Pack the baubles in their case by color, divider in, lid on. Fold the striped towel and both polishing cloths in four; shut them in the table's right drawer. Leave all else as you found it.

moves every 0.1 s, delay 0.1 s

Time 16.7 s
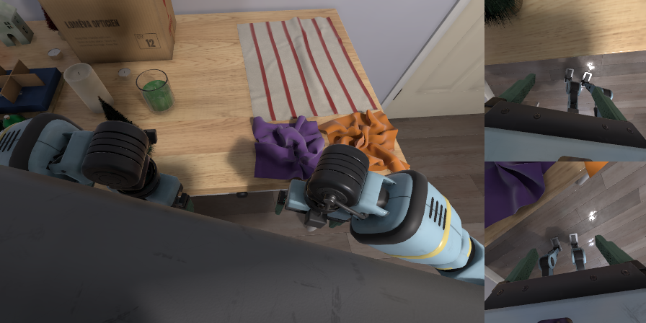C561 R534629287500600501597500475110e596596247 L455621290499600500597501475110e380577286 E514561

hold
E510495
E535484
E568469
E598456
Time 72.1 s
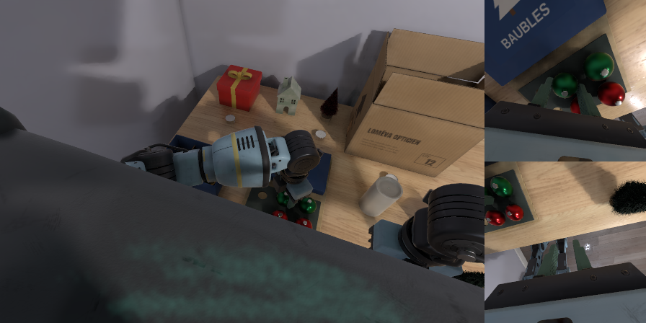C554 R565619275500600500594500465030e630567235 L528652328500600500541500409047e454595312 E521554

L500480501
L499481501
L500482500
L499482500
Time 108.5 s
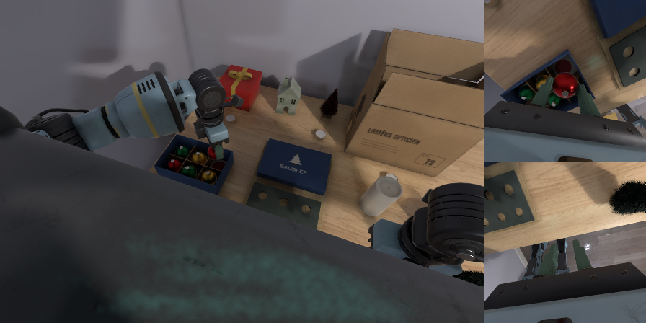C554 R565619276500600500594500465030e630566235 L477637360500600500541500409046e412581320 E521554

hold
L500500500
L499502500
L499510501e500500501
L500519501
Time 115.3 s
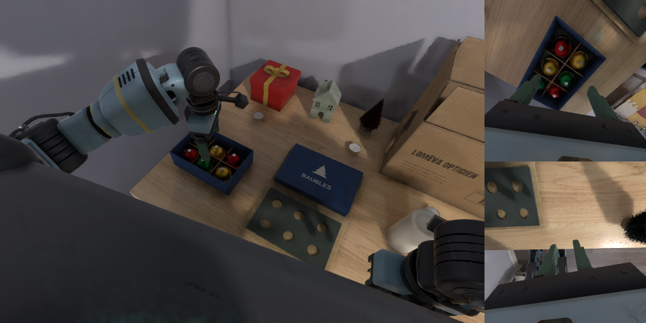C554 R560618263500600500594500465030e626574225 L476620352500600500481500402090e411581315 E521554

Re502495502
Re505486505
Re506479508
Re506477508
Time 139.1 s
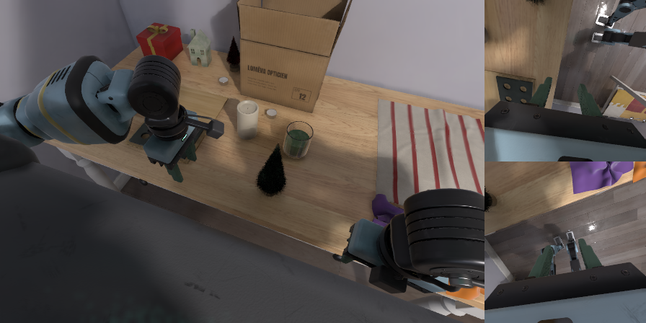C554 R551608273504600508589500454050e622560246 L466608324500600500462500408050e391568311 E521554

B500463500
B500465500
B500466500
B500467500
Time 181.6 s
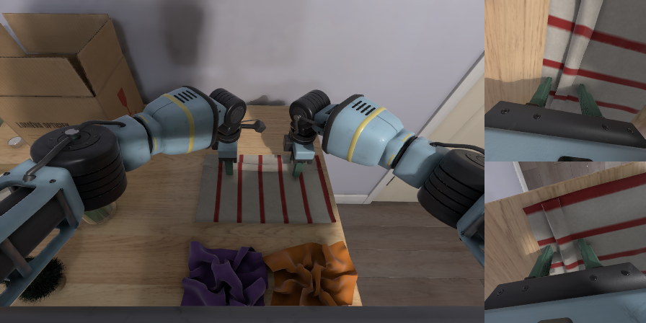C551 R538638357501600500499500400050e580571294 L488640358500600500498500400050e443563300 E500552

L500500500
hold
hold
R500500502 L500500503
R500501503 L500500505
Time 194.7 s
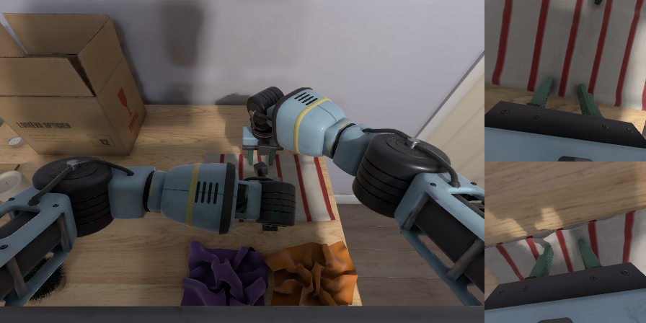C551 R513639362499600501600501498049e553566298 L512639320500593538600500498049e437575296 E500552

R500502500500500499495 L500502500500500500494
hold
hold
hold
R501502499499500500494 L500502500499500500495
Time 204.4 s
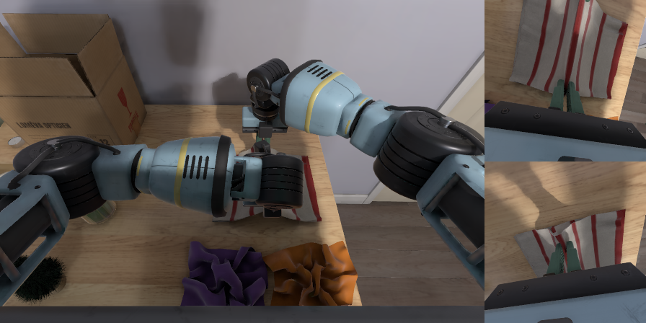C551 R513619361500600500600501499008e561557301 L512620319501593538600500498008e435565300 E500551

R500473499 L500473499499500500500e500485504
R500472499 L500471498
R500470499 L500470498
R500469498 L500469498
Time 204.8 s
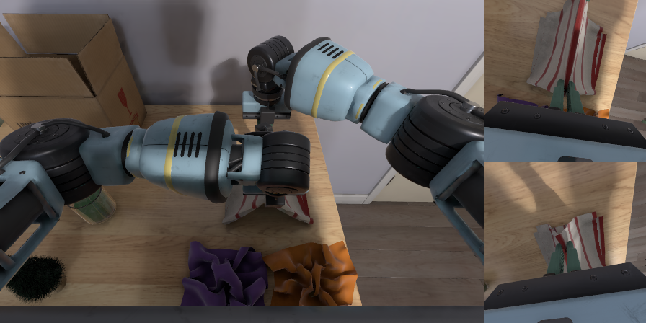C551 R513607361499600501600501499008e563551302 L512607319501593537600500499008e435559302 E500551

R500469499 L500470498
R500481499 L500482499
L500494500
L500500500
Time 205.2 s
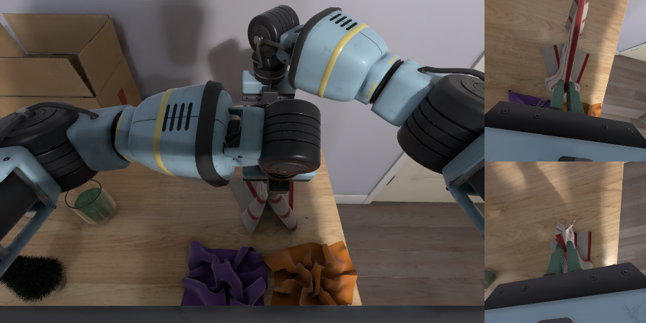C551 R513597360499600500600501499008e564546303 L512597318501593537600500498008e436555303 E500551

hold
hold
hold
hold
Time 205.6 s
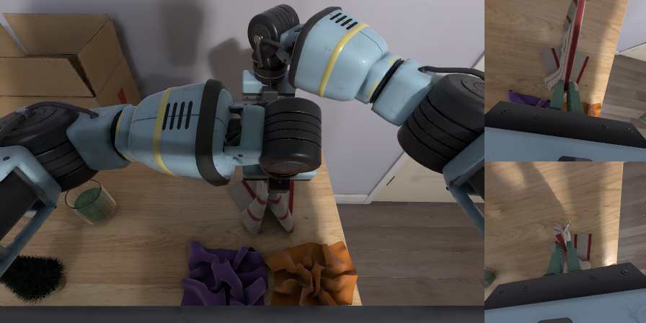C551 R513597360499600500600501499008e564546303 L512597318501593537600500498008e436555302 E500552

hold
hold
hold
hold
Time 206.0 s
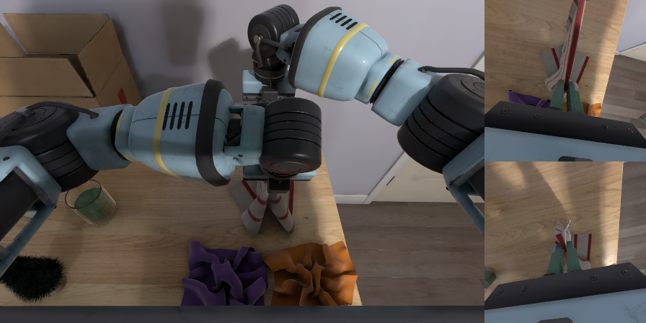C551 R513597360499600500600501499008e564546303 L512597318501593537600500498008e436555302 E500552

hold
hold
hold
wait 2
R500501501 L500511503
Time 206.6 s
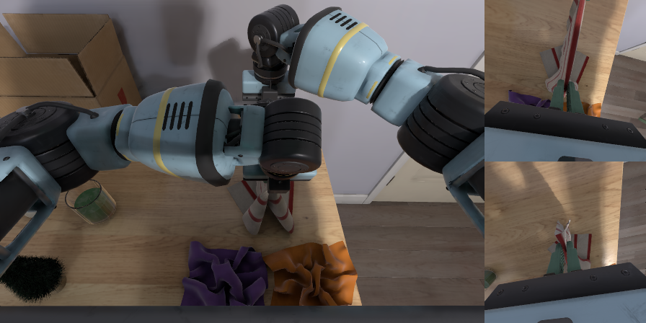C551 R513597360499600500600501499008e564546303 L512597318501593537600500498008e436555302 E500552

R500502502 L500522507
R500504502 L499527508e498510498
R500503502 L499526508e498508498
R500503501 L500526508
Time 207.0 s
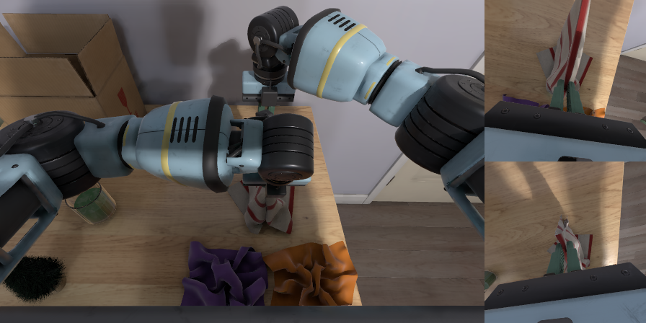C551 R513598361499600500600501499008e563547303 L512608321500593537600500499008e435559301 E500552

R500502501 L500524507
R500502501 L500515504
hold
hold
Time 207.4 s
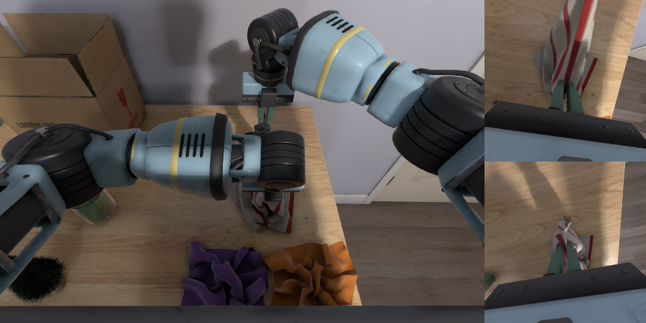C551 R513599362499600500600501499008e563547303 L512615323500593537600500499008e435563301 E500552

hold
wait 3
L500500500500500500522
hold
hold
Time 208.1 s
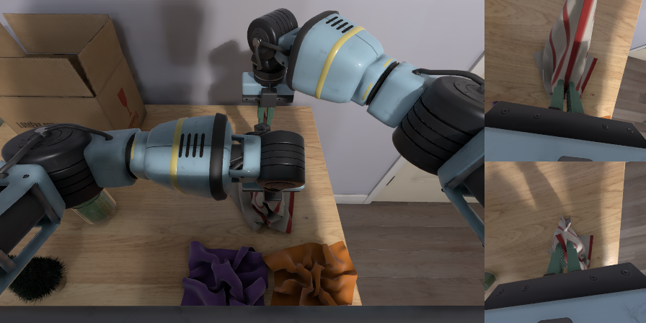C551 R513599362499600500600501499008e563547303 L512615323501593537600500499022e435563301 E500552

hold
hold
hold
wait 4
R502499499 L491488496499502500500
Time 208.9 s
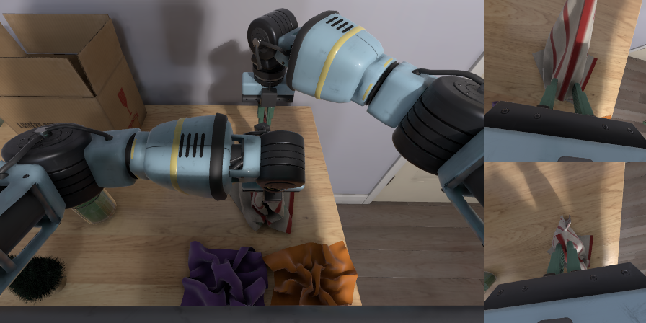C551 R513599362499600500600501499008e563547303 L512615323501593537600500499030e435563301 E500552

R503499498 L482477492498503500500
R503498497 L478473490497504500500
R502499496 L478476490497504500500
R502499495 L479479491497504501500e479487501
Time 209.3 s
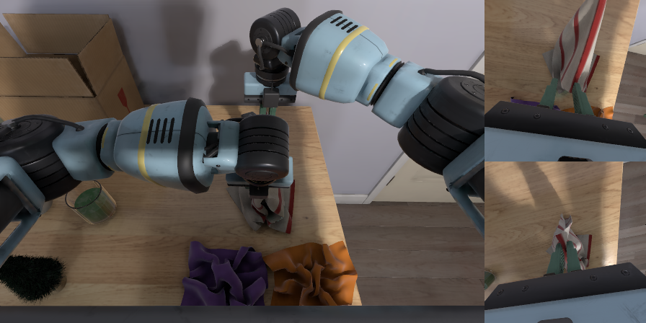C551 R514598361499600501600501499008e565547303 L503604319503594534600500493030e425558301 E500552

R501500495 L480484490496504501500e480489500
R501500495 L481489489496508501500e479492498
R500499495 L482492489497513502503
R500500494 L482493490497516503500
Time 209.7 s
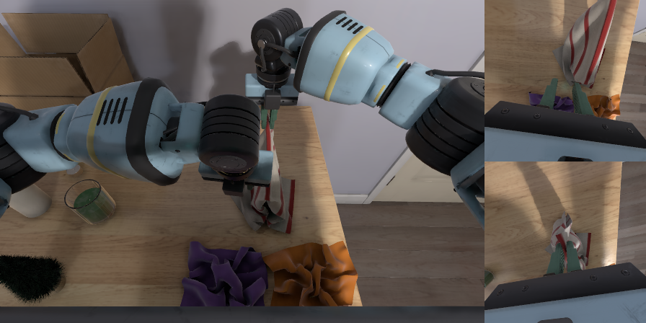C551 R514598358500600501600500499008e568547302 L495598315505596529598501480030e416554300 E500552

R500501494 L482493490496516502504
R500501494 L482494490496515502500
R500500493 L482495490497515503500
R500500492 L482495489497516503500
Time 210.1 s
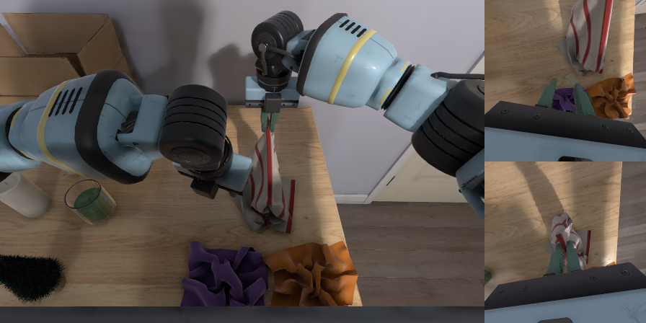C551 R514598355500600501600500499008e570548302 L487595310508597522590503457034e407552298 E500552

R500501492 L483496489497516502503
R500501491 L483496489496515502500
R500501491 L483496490496515502500
R499501491 L483497489497516503500
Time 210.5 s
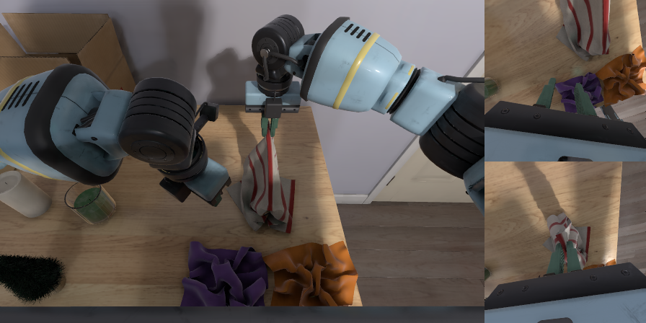C551 R514598351500600501600500499008e573549302 L479593305510598515578502437037e398550295 E500552

R500502490 L483498489497516503500
R500502490 L484498489497515502500
R500502490 L485498489497515502503
R500502489 L485499489496515503500e488494493
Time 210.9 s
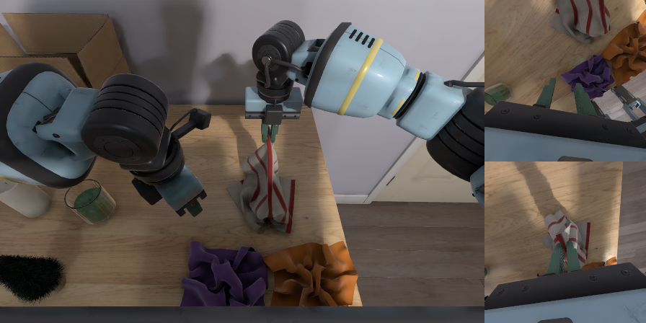C551 R514599347500600501600500499008e576550301 L472593300509599509560502420039e391549291 E500552

R500503489 L486499490497514502500
R500502493 L491500494498509501500
hold
hold
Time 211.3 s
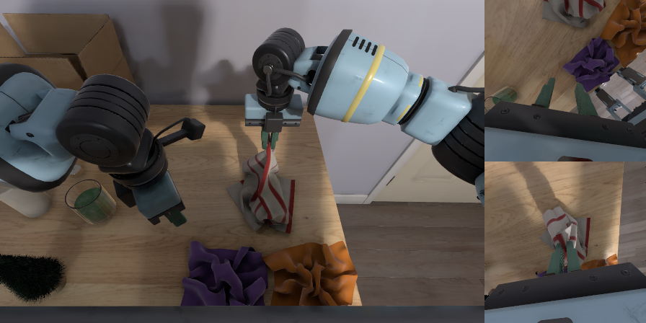C551 R514600344500600501600500499008e578551301 L468593298508600504548500413040e388548289 E500551

hold
hold
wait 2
R499501488
R499502475e511508496
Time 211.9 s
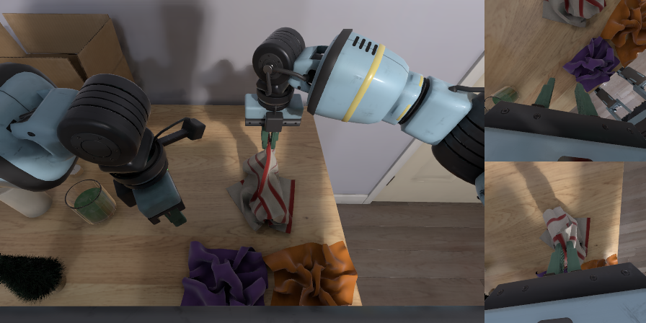C551 R514600344500600500600500499008e578551300 L468593298508600504549500413040e388548289 E500551

R500503471
R499503474
R499505478
R499506480
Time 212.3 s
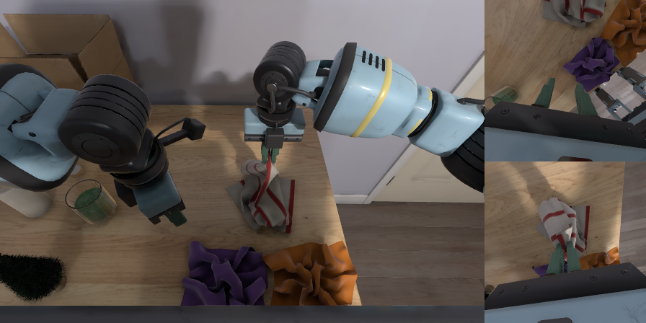C551 R514602332500600501600500499008e583554299 L468593298508600504549500413040e388548289 E500551

R500509482
R500512485
R500517487
R500520488
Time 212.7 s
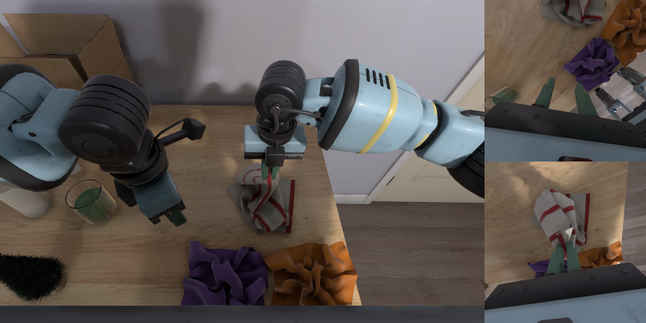C551 R513606325500600501600500499008e585558297 L468593298508600504549500413040e388548289 E500552

R500522490
R500522491
R500521492
R500520493
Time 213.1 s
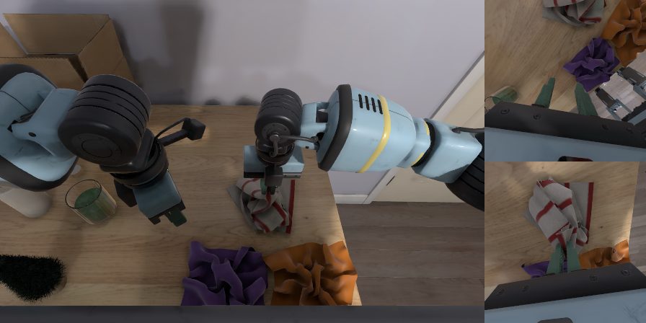C551 R513616320500600500600500499008e586563296 L468593298508600504549500413040e388548289 E500552

R500520494
R500519495
R500511497
hold
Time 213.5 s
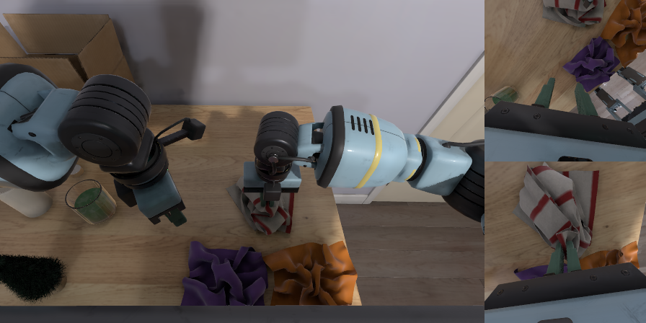C551 R513624318500600500600500499008e586567294 L468593298508600504549500413040e388548289 E500551

R500500500
hold
hold
R500500500500500500532
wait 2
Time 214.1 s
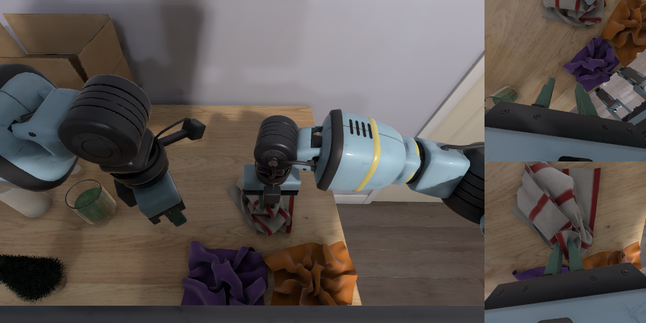C551 R513624318500600500600500499028e586567294 L468593298508600504549500413040e388548289 E500552

hold
hold
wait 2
R501488500
R502477500
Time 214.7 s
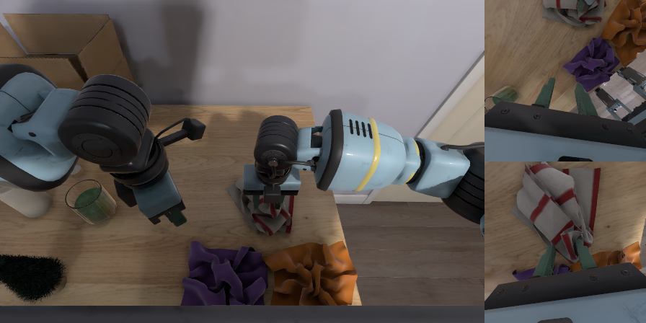C551 R513624318500600500600500499040e587566294 L468593298508600504549500413040e388548289 E500551

R504473501
R505477500500501500500
R507479499500507500500
R510481497499512500500
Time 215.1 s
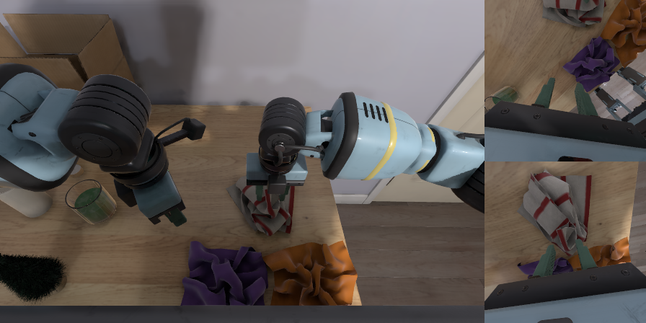C551 R515613318499600501600501497040e589561295 L468593298508600504549500413040e388548289 E500552

R513482494500515500500
R516482492500516500500
R520484489500515500500
R524485486500515500500
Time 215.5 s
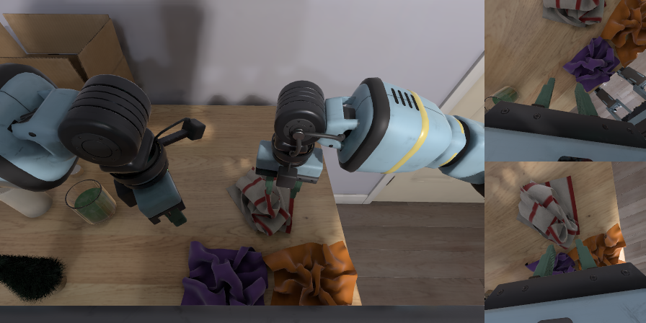C551 R522605315499600501597501474040e596558293 L468593298508600504549500413040e388548289 E500552

R527486483499515500500
R529487481499515500500
R532489479500515499500
R535490477500515500500
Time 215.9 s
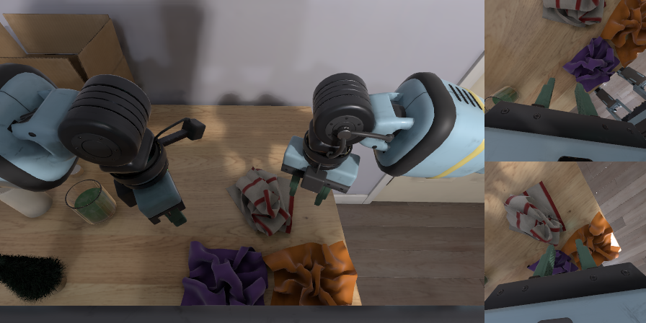C551 R534599307500600501588501453040e609556286 L468593298508600504549500413040e388548289 E500552

R538492475499515500500
R537494475499514500500
R524496484500509500500
hold
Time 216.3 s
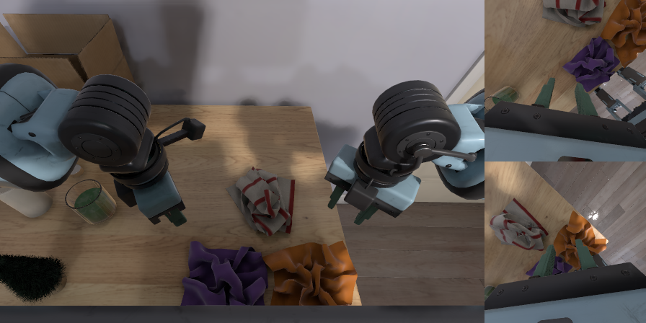C551 R549596297499600501576501435040e622554274 L468593298508600504549500413040e388548289 E500552

R500500500499500499500
hold
hold
R500500500 B499500500
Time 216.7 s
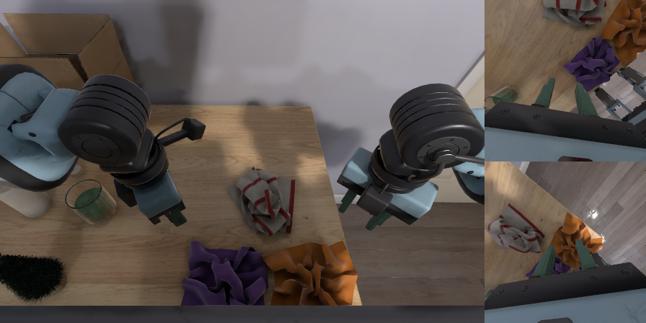C551 R550595296500600500576500435040e622553274 L468593298508600504549500413040e388548289 E500552

B492500500
B478501499
B463503499
B451503498
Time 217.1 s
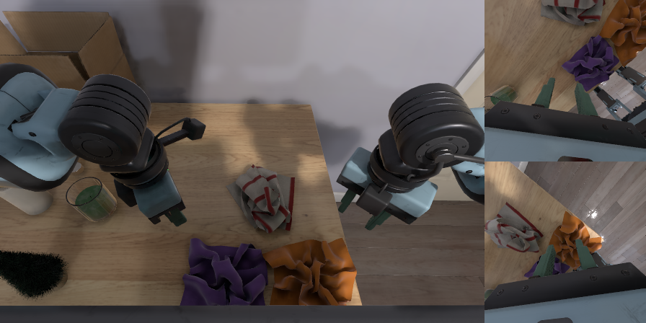C551 R550596296500600500576500435040e622553270 L468593297508600504549499413040e388548285 E500552

B444503498
B443504498
B448504498
B455503498
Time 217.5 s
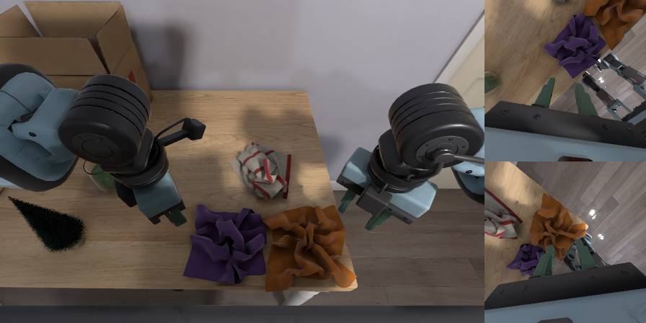C551 R550595296500600501576500435040e622554272 L468593298508600504549500413040e388548287 E500551

B467502499
B483501500
hold
R500502505
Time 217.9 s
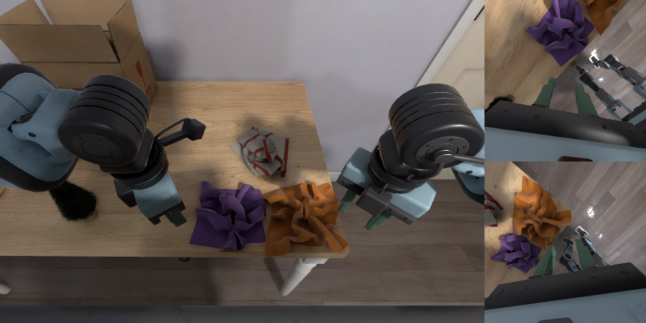C550 R550595297500600501576501435040e622554276 L468593298508600505549500413040e388548291 E500551

hold
hold
hold
hold
